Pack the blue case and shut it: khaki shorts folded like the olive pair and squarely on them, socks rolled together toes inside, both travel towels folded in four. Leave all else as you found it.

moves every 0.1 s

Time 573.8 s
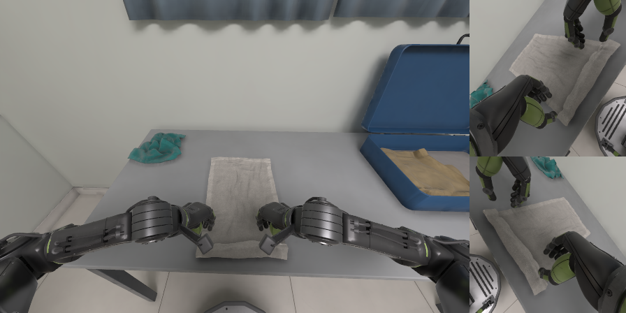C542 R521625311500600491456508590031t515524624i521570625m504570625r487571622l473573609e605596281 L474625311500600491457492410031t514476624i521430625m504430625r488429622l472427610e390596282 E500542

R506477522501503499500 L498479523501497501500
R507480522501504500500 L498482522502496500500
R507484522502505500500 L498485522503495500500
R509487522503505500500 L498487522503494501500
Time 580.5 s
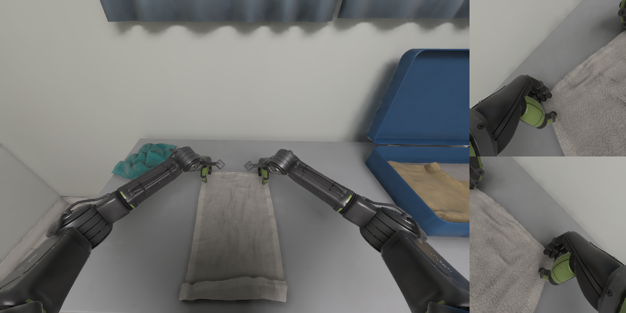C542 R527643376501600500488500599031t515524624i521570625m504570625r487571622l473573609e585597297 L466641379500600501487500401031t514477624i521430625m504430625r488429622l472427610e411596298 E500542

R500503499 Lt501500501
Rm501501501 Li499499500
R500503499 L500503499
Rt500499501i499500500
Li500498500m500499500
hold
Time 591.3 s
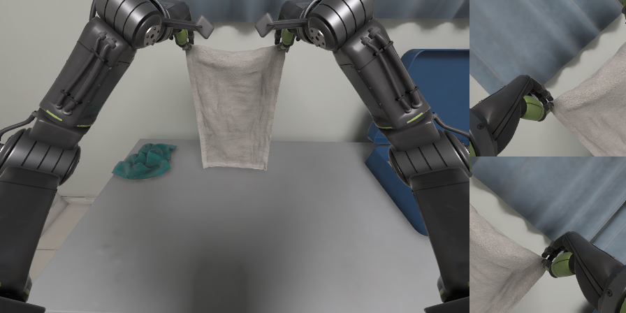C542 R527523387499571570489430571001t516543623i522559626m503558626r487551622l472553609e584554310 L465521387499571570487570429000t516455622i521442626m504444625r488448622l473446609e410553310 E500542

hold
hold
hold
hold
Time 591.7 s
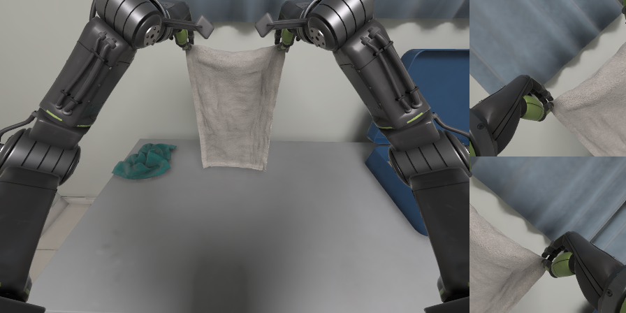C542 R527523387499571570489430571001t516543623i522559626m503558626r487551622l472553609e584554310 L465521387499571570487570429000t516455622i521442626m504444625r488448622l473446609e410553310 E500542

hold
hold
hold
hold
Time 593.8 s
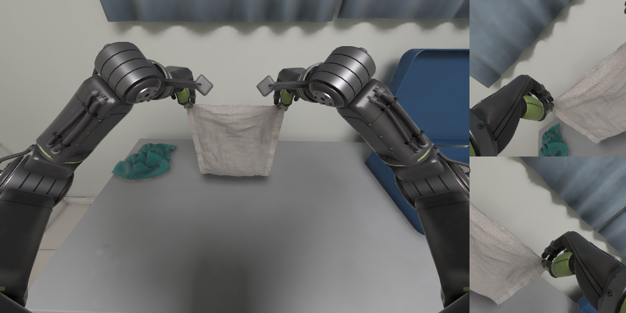C542 R528555365500589545489455589001t516543623i522559626m504558626r487551622l472553609e592566306 L465553364500589545487545411000t516456622i520442626m504444625r488449622l473447609e402565305 E500542

R500521475492500500500 L500521475492500501500
R500522476492500500500 L500522475492500500500
R500521476492500500500 L500521475492500500500
R500521475492500500500e506505495 L500521475491500500500
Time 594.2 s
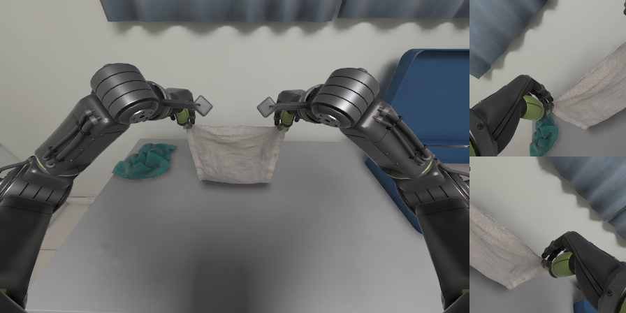C542 R528563355500593536489464593001t516543623i522559626m504558625r487551622l472553609e594570304 L465561355500593536487536407000t516456622i520442626m504444625r488449622l473447609e400569303 E500542

R501521474491500500500e511498493 L500521475491500500500e489499494
R501521475491500500500e514491492 L500521476492500500500e485490492
R500521476492500500500e513491492 L499521476492500500500e486491492
R500522476492499499500e511493493 L499521475492500500500e488493492
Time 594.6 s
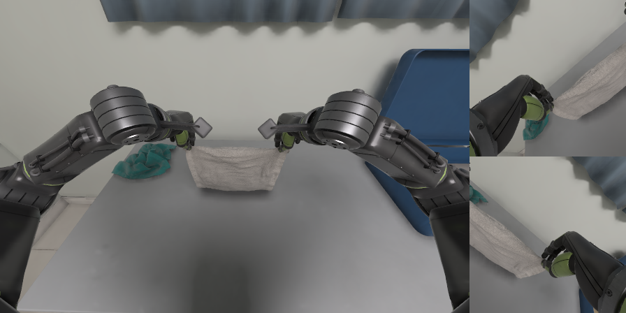C542 R528575343499597523489477597001t516542623i522559626m504558625r487551622l472553609e599568301 L465573343500597523487523403000t516456622i520442626m504444625r488449622l473447609e395567300 E500542

R500523477491499499500t502524489e510495493 L500522476492500500500e491495494
R500523477491500500500i498482493e507502494 L500523477491500500500e493501495
R500524479492500500500e504508495 L500524479491500500500
R500525480492500500500i498481493m501492496e506505494 L500525480492500500500
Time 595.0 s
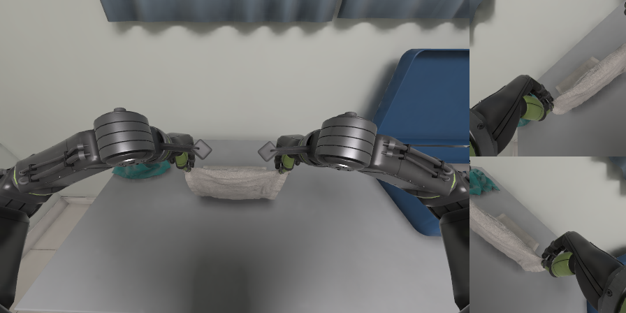C542 R528585333500599511488489599001t516543623i521559626m503558625r487551622l472553609e602569298 L465583333500599511487510401000t516456622i520442626m504444625r488449622l473447609e392568298 E500542

R501526480492500500500e507501493 L500527480492500500500
R501527481492500500500e506504493 L500527481492500500500
R500528488494500500500t503525488r500499500 L500528488494500500500
R500529497495500500500 L500528496496500500500
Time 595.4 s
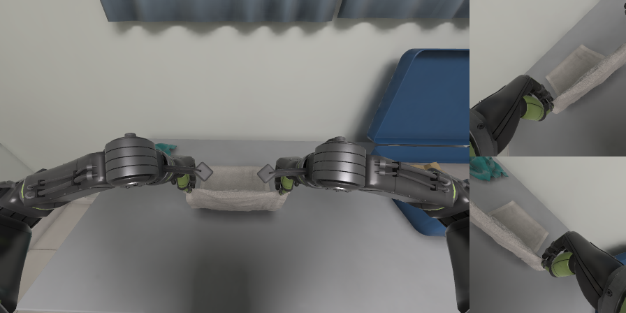C542 R529596326500600501488499599001t516542623i520558626m504557625r487551622l472553609e605571295 L466594326500600501487501401000t516456622i520442626m504444625r488449622l473447609e390574295 E500542

R500526509498500500500 L500527509
R500521520 L499522520501500500500
R500519526502500500500 L499520526
R499517528 L499518527502500500500
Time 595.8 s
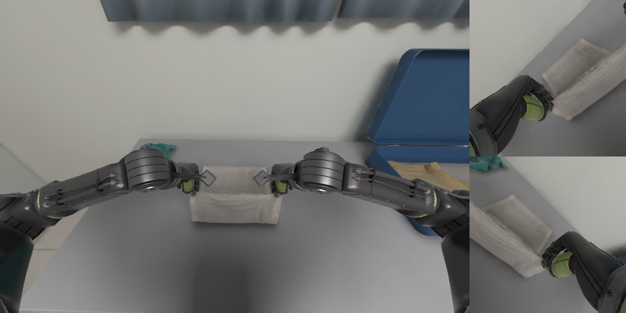C542 R529608333500600499488501599001t516542623i520558626m504557625r487550622l472553609e605576293 L465606333500600499487499401000t516456622i520442626m504444625r488449622l473447609e390579292 E500542

R499517528 L500517528
R500516528 L500516528
R500515529 L500516529
R500514530 L500515529
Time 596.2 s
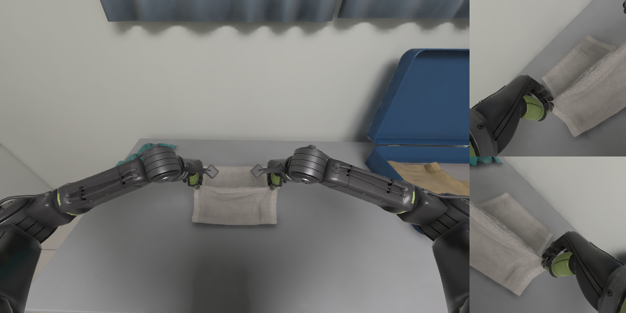C542 R529616346500600499488501599001t516542623i520558626m504557625r487550622l472553609e602580294 L465614345500600499487499401000t516456622i520442626m504444625r488449622l473447609e392582293 E500542

R499514529 L500514529
R499514529 L500514529
R500514530 L499514529
R500514530 L499514529
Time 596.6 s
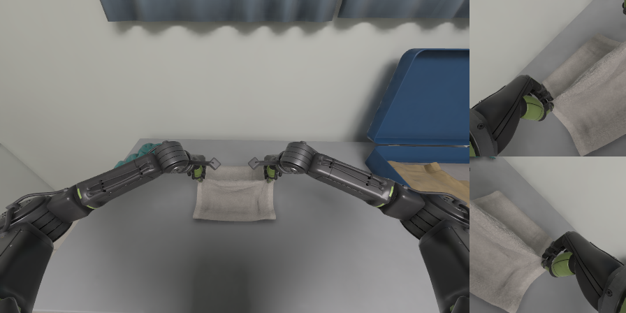C542 R528622359500600499488501599001t516542623i520558626m504557625r487550622l472553609e598582297 L465620358500600499487500401000t516456622i520442626m504444625r488449622l473447609e396584295 E500542

R499513529501501501500 L500514529
R500513529 L500514529
R500510523501500500500 L500511523
R500506516 L500506516
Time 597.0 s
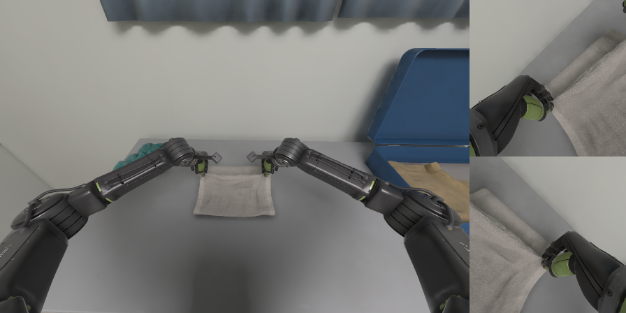C542 R528628370500600499489501599001t515542623i520558626m504557625r487550622l472553609e592584300 L465626369500600499487499401000t516456622i520442626m504444625r488449622l473447609e402586298 E500542

R500502508 L500502507
hold
hold
hold
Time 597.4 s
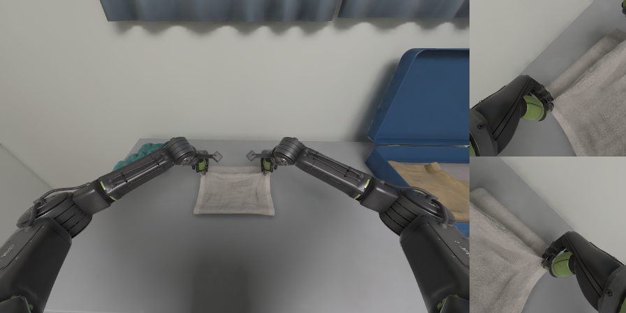C542 R528629373500600500488500599001t515542623i520558626m504557625r487550622l472553609e591585300 L465628372500600500487500401000t516456622i520442626m504444625r488449622l473447609e403586299 E500542

hold
R500492497502500500500 L500491497501500500500
R500483493503500500500 L500483494503500500500
R500472490504500500500 L500472492504500500500
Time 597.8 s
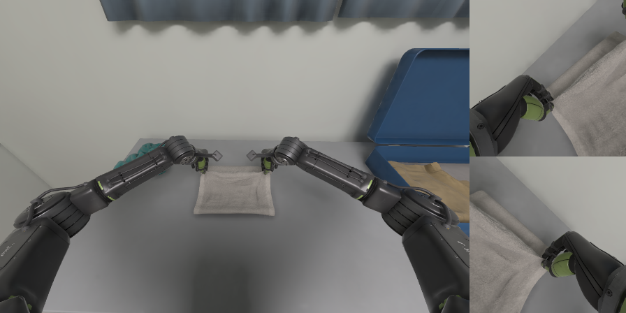C542 R528626372500600502488498599001t515542623i520559626m504557625r487550622l472553609e593584300 L465624371500600502487502401000t516456622i520442626m504444625r488449622l473447609e402586298 E500542

R500466489505500500500 L500466490505500501500
R500462491505500500500e508484501 L501462491506500501500
R500462492505500500500 L501462493506500500500
R500462494506500500500 L500462495505500500500
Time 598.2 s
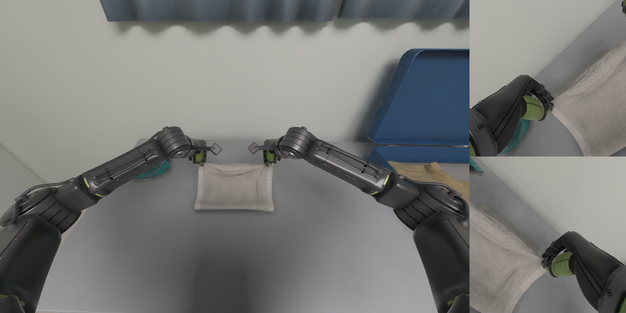C542 R528611369500600510489490599001t515542623i520559626m504557625r487550622l472553609e596578300 L465609368500599510487510401000t516456622i520442626m504444625r488449622l473447609e399581299 E500542

R500462496507500500500 L500462496506500500500e497484504
R500462498507500500500 L500462498507501500500
R500462500508500500500 L500462501508501500500
R500463502508500500500 L500462503508500500500
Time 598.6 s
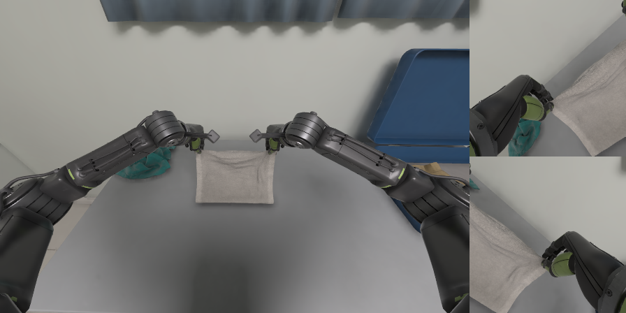C542 R528595368500598521489479597001t515542623i520559626m504557625r487550622l472553609e597573301 L465593368500598521486520403000t516456622i520442626m504444625r488449622l473447609e397575300 E500542

R500463504508500500500 L500462504508500500500
R500463505508500500500 L500463506508500500500
R500463507509500500500e499485504 L500463507509500500500
R500463508509500500500 L500463508509500500500
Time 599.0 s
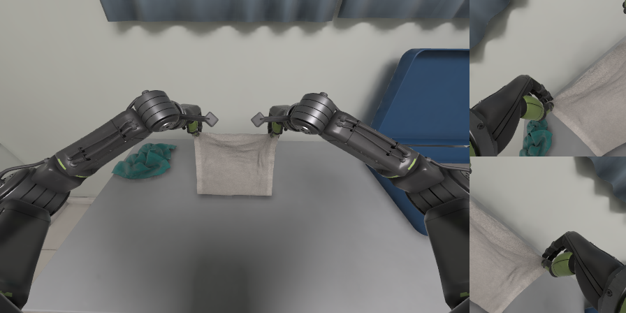C542 R528581371499595531489469594001t515543623i520559627m504557625r487550622l472553609e597568302 L465579371500595531487531406000t516455622i520442626m504444625r488449622l473447609e398570302 E500542

R500464508509500500500 L500464509509500500500
R499464509509500500500 L500464510509500500500e504485505
R500464511509500500500 L500464510509500500500e504483505
R500464512509500500500 L500465512509500500500
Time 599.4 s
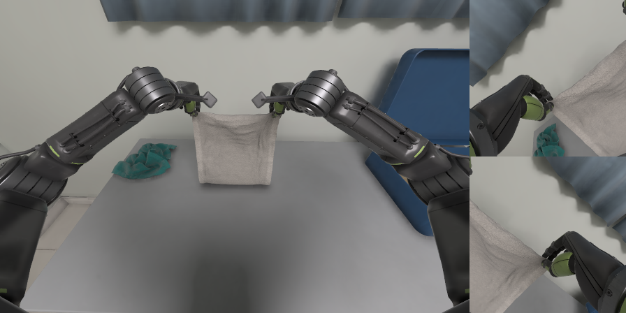C542 R528563377500589545489455589001t515543623i520559627m504558625r487550622l472553609e595562304 L465562376499590545486544411000t516455622i520441626m504444625r488449622l473447609e400563304 E500542

R500466512510500500500 L500467513510500500500m501508496
R500466515510500501500 L500466515510500500500
R500468517509500500500e493488505 L500468517510500500500
R500469520509500500500i500480492e494488504 L500469520510500500500
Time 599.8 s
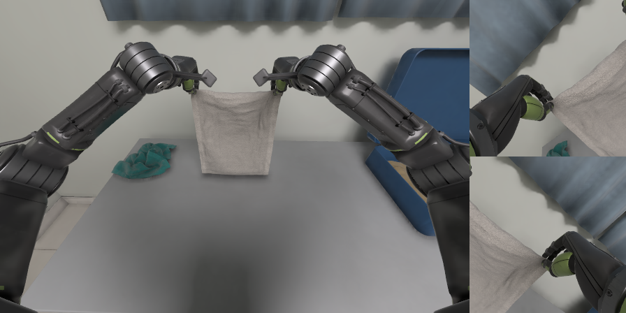C542 R528551383499584555489445583001t515543623i520559627m504558625r487550622l472553609e593557306 L465549383499584555486554417000t516455622i520441626m504444625r488449622l473447609e402559306 E500542

R500470521510500500500 L500471522509500500500
R499472522510500501500 L500472523509500500500
R500475523509500501500 L500475523509500500500
R500474525509500500500m500491496 L500474524509500500500
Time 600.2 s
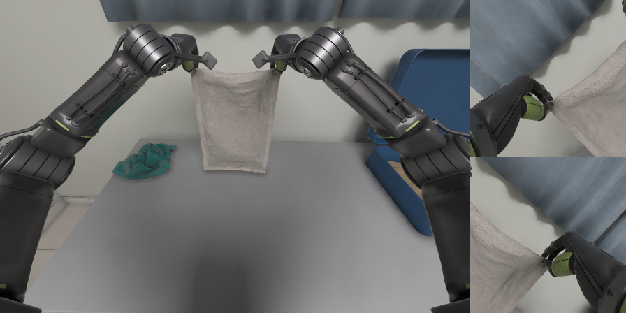C542 R528538395499574567489433574001t516543623i521559627m504558625r487550622l472553609e589554308 L465536394499575567486566426000t516455622i520441626m504443625r488449622l473447609e407555308 E500542

R500475525509500500500 L499475524509500500500
R499480519507500500500 L500480520507500500500
R500486513505500500500l500499500 L500486514505500500500
R500492507 L500492506
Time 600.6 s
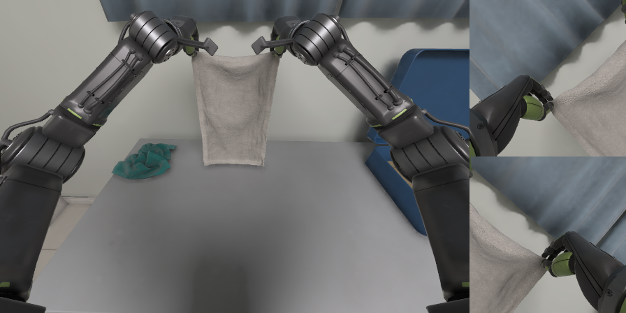C542 R528529404499568574489427567001t516543623i521559627m503558626r487550622l472553609e584552310 L465528404499568573486573433000t516455622i520441626m504443625r488449622l473447609e411553310 E500542

R500496501 L500497501502500500500
hold
R500499498501501500500 L500499498
hold
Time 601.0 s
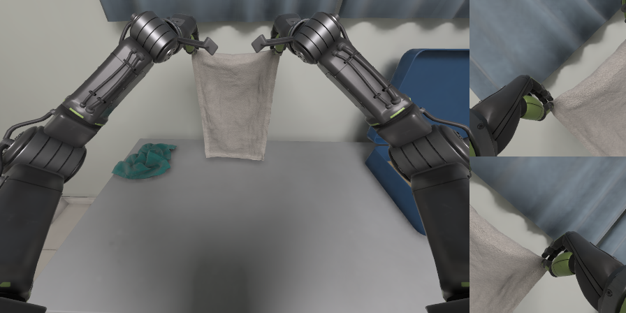C542 R528529405499567575489426566000t516543623i521559627m503558626r487550622l472552609e583552311 L465527405499567575486574434000t516455622i520441626m504443625r488449622l473447609e412553310 E500542

hold
hold
hold
hold
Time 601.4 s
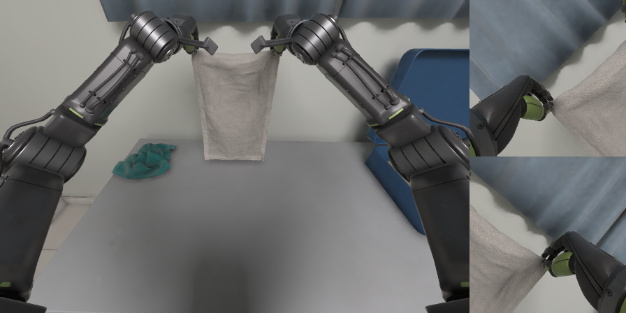C542 R528529405500567575489426566000t516543623i521559627m503558626r487550622l472552609e583552310 L465527405499567575486574434000t516455622i520441626m504443625r488449622l473447609e412553310 E500542

hold
hold
hold
hold
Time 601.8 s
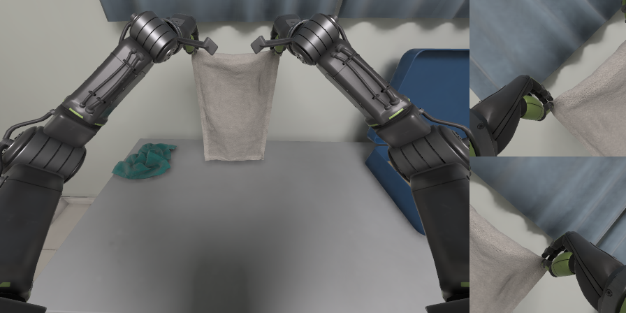C542 R528529405500567575489426566000t516543623i521559627m503558626r487550622l472552609e583552311 L465527405499567574486574434000t516455622i520441626m504443625r488449622l473447609e412553310 E500542

hold
hold
hold
hold
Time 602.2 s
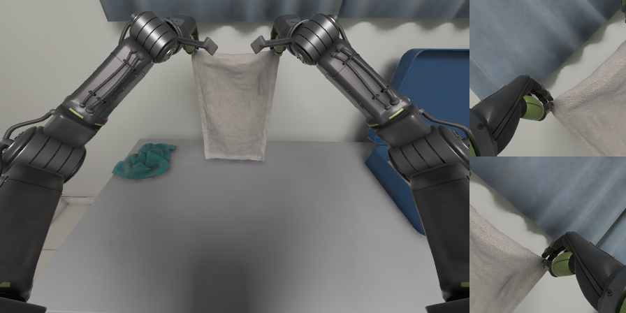C542 R528529405500567575489426566000t516543623i521559627m503558626r487550622l472552609e583552311 L465527405499567574486574434000t516455622i520441626m504443625r488449622l473447609e412553310 E500542

hold
hold
hold
hold
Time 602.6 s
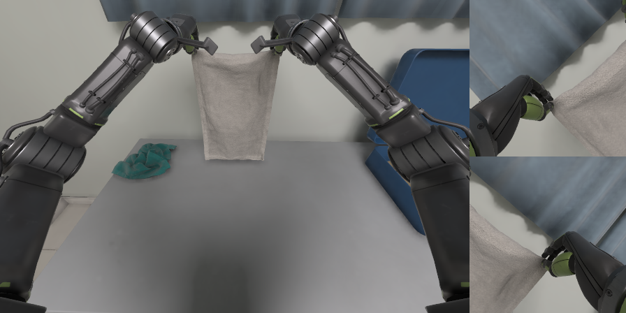C542 R528529405500567575489426566000t516543623i521559627m503558626r487550622l472552609e583552311 L465527405499567574486574434000t516455622i520441626m504443625r488449622l473447609e412553310 E500542

hold
hold
hold
hold
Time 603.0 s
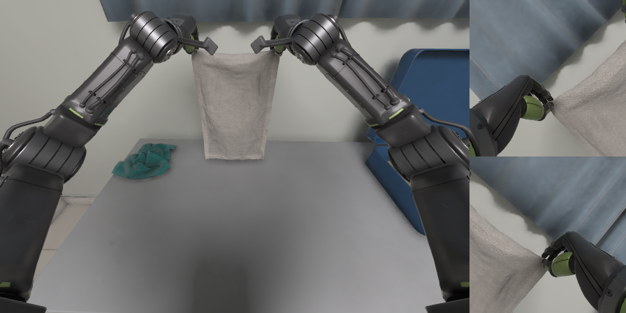C542 R528529405500567575489426566000t516543623i521559627m503558626r487550622l472552609e583552311 L465527405499567574486574434000t516455622i520441626m504443625r488449622l473447609e412553310 E500542

hold
hold
hold
hold
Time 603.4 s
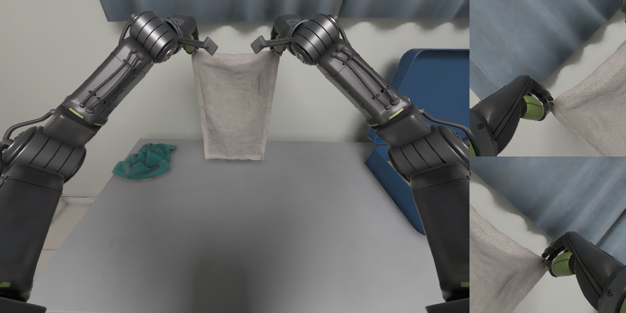C542 R528529405500567575489426566000t516543623i521559627m503558626r487550622l472552609e583552311 L465527405499567574486574434000t516455622i520441626m504443625r488449622l473447609e412553310 E500542

hold
hold
hold
hold
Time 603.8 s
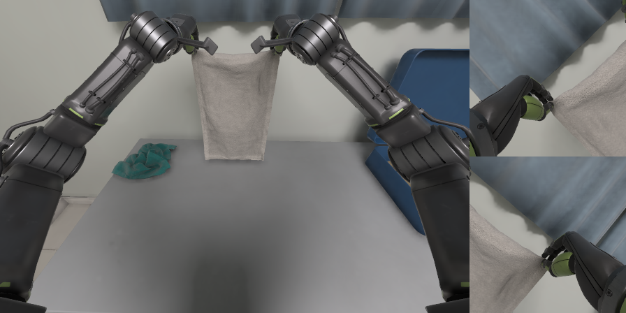C542 R528529405500567575489426566000t516543623i521559627m503558626r487550622l472552609e583552311 L465527405499567574486574434000t516455622i520441626m504443625r488449622l473447609e412553310 E500542

hold
hold
hold
hold
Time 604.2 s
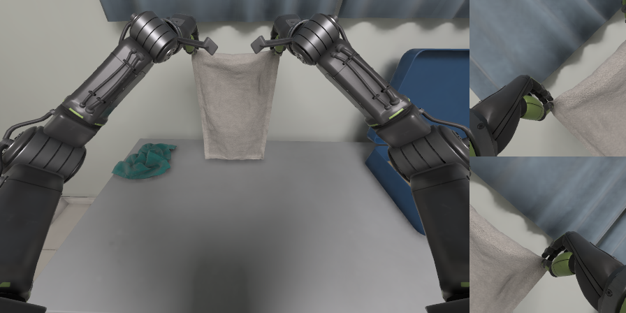C542 R528529405500567575489426566000t516543623i521559627m503558626r487550622l472552609e583552311 L465527405499567574486574434000t516455622i520441626m504443625r488449622l473447609e412553310 E500542

hold
R500499491499499500500 L500500491499500500500
R500501482498499500500 L500501482498500499500
R501503473497500500500e513500494 L500503473497499499500e488501494
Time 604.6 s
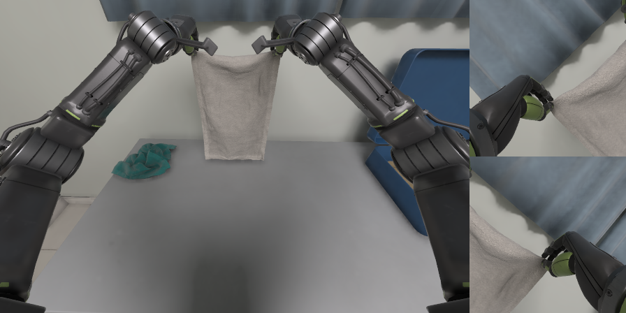C542 R527529401499568574489427567001t516543623i521559627m503558626r487550622l472552609e585552310 L465528401500568573486573433000t516455622i520441626m504443625r488449622l473447609e410553309 E500542

R501506467496500500500e516500492 L500505467496499499500
R500508464494500500500 L500507464494500500500
R500510465493500500500 L500510465493500500500
R500513467492500500500 L500513468492500500500
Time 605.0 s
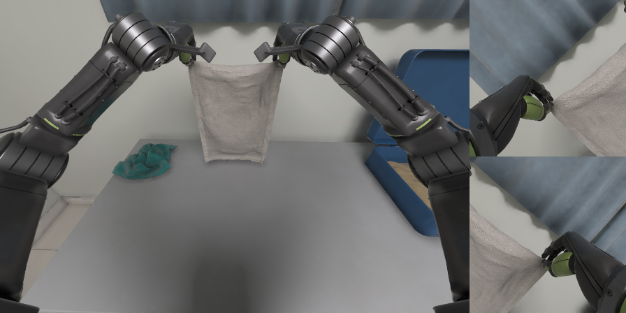C542 R528533387499573568489432572001t516543623i521559627m503558626r487550622l472552609e591553307 L465532387499573568487568427000t516455622i520441626m504443625r488449622l473447609e404554307 E500542

R500515468491500500500 L500515469491500500500
R501517470490500499500 L500517470490500500500
R501519471490500499500 L500519471490500500500
R500522473490500500500 L500521472490500500500
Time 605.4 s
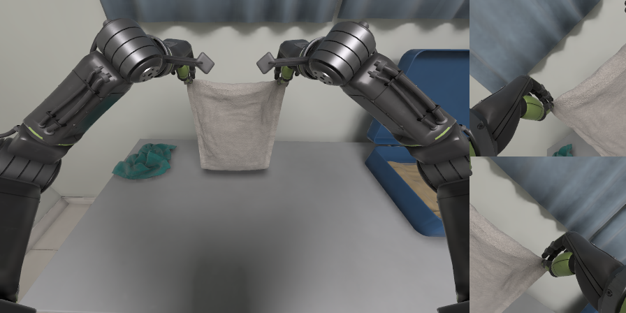C542 R528541374499582558489442581001t516543623i521559627m503558625r487550622l472552609e595554305 L465540374500582558488557419000t516455622i520441626m504444625r488449622l473447609e401556305 E500542

R500524474490500500500e507504495 L500523473490500500500
R500525475490500500500e508504495 L500524475490500500500e494503496
R500524476490500499500 L500524476491500500500
R500525476490500499500 L500524475491500500500
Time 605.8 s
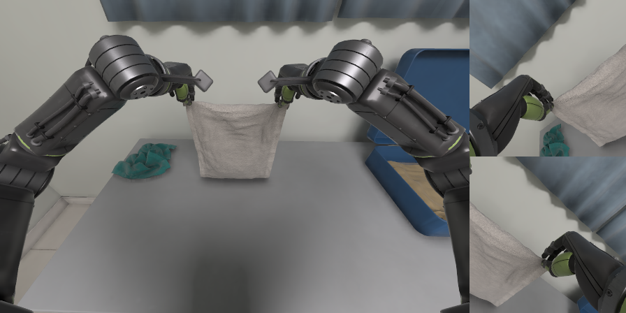C542 R528552363499589546489455588000t516543623i521559627m503557625r487550622l472552609e597556303 L465551363500589546488545412000t516455622i520442626m504444625r488449622l473447609e398558303 E500542

R500525476491500500500 L500525475490500500500
R501525475491500500500 L500525475490500500500
R500524475491500500500 L500524475490500500500
R500524475490500500500 L500524475491500500500
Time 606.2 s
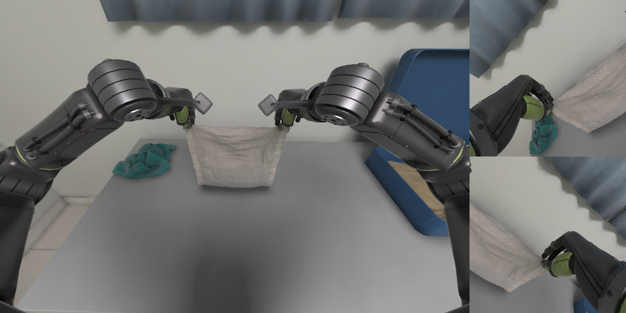C542 R528562354499594535489465593000t516543623i521559627m503557625r487550622l472552609e600560301 L466561353500594535488534407000t516455622i520442626m504444625r488449622l473447609e396562302 E500542

R500524475490500500500 L500524475491500500500
R500525475491500500500 L500525475491500501500
R500525476491500499500 L500524476491500500500e494506495
R501525476491500499500 L500524476491500500500e490498493
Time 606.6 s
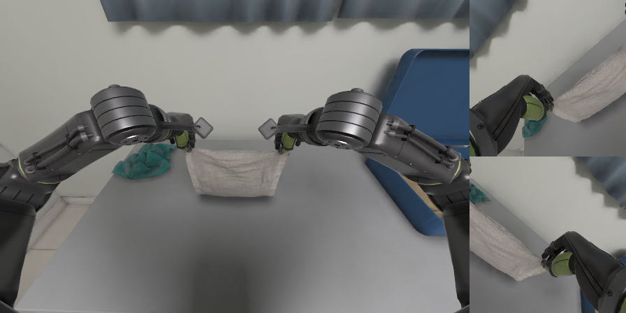C542 R528574343499598522489478597000t516542623i521559626m503557625r487550622l472552609e601564300 L466572342500598522488522403000t516456622i520442626m504444625r488449622l473447609e394565300 E500542

R500525477491500500500 L500526476490500500500e493499494
R500527477491500500500 L500527477490500500500
R500527478491500500500 L500527478491500500500
R500528480491500500500e505510494 L500528479491500500500
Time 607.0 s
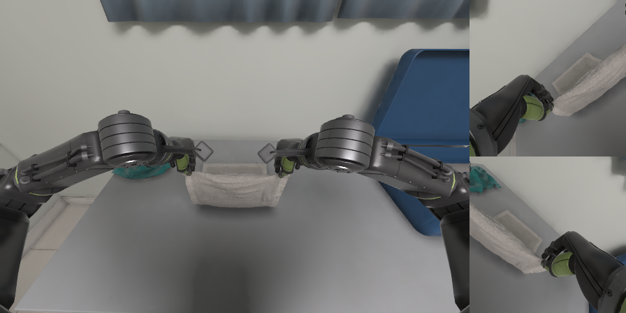C542 R528587332499600507489493599000t516542624i521558626m503557625r487550622l472552609e602569298 L466585331500600507488507401000t516456622i520442626m504444625r488449622l473447609e392568297 E500542

R500528481492500500500 L500528480492500500500
R500523485493500500500 L500523485494500500500
R500516489495500500500 L500516489496501500500m500508497
R500508494 L500508494497500500500
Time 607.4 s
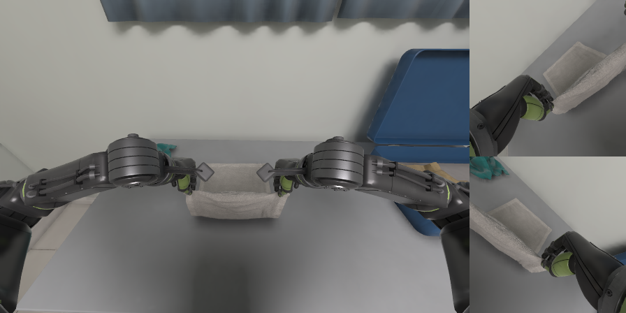C542 R528597325499600497489503599000t516542624i521558626m503556625r487550622l472552609e604573296 L466596324500600497487497401000t516456622i520442626m504444625r488449622l473447609e390573295 E500542

hold
hold
hold
hold
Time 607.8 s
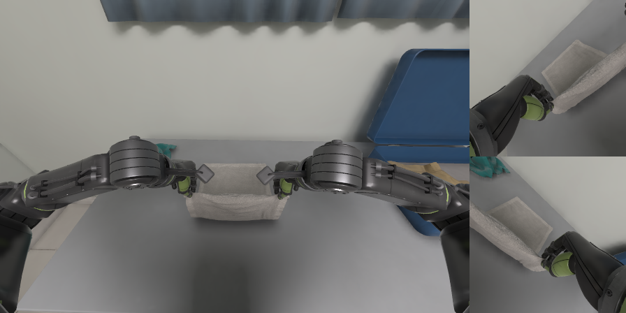C542 R528598324499600497489503599000t516542624i521558626m503556625r487550622l472552609e604573295 L466596324500600496488496401000t516456622i520442626m504444625r488449622l473447609e391573295 E500542

R500499499 L500499499
hold
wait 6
R500503505 L500503505501500500500
R500507511 L499507511
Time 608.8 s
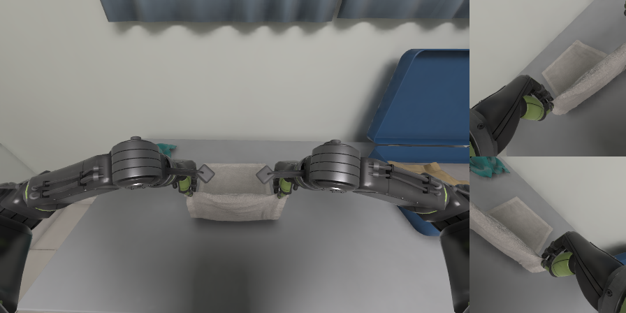C542 R528599326499600497489503599000t516542624i521558626m503556625r487550622l472552609e604574295 L466598326500600497488497401000t516456622i520442626m504444625r488449622l473447609e391573295 E500542

R500511518501499499500 L498512518502501500500
R499514523502499499500 L498515523
R499516526502500500500 L498516525502500500500
R500516526502500500500 L499516526503500500500
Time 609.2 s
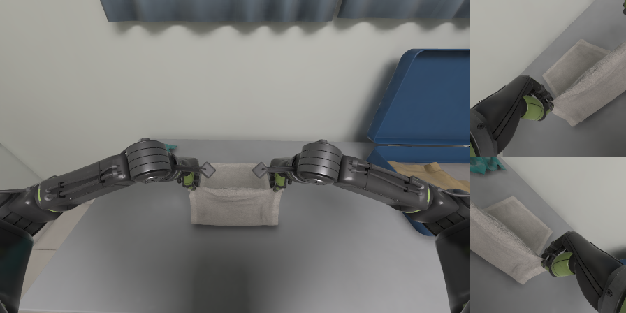C542 R528605335500600498488502599000t516542624i521558626m503556625r487550622l472552609e603577295 L465603335500600498487499401000t516456622i520442626m504444625r488449622l473447609e390577293 E500542

R500515526502500500500 L500516526
R500514527502500500500 L500515526502500500500e502503501
R500514527502500500500 L500514526502500500500
R499514527502500500500 L499514527502500500500
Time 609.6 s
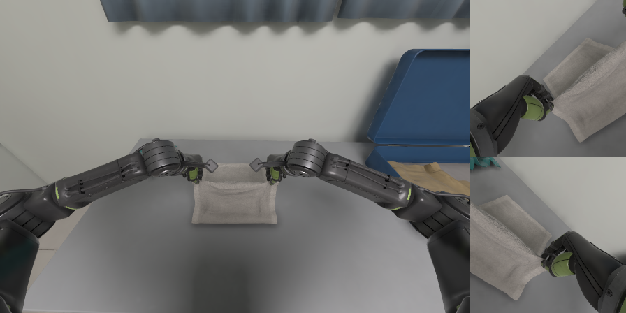C542 R528612347501600500488500599000t516542624i521558626m503556625r487550622l472552609e601580295 L465610347500600501487501401000t516456622i520442626m504444625r488449622l473447609e392579294 E500542

R499514526502500500500 L500514526502500500500
R500513526e494503504 L500514526
R500513526502500501500e493501505 L500514526502500500500
R500513528 L499514527
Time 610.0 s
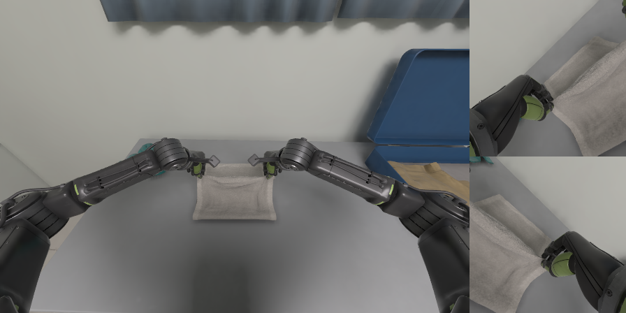C542 R528619360500600503488497599000t516542624i521558626m503556625r487550622l472552609e598581297 L465618360500600503486503401000t516456622i520442626m504444625r488449622l473447609e395581295 E500542

R500514527 L500514526
R500514527501501500500 L500514526501500500500
R499513527 L500514527502500500500
R500513527502500500500 L499513527
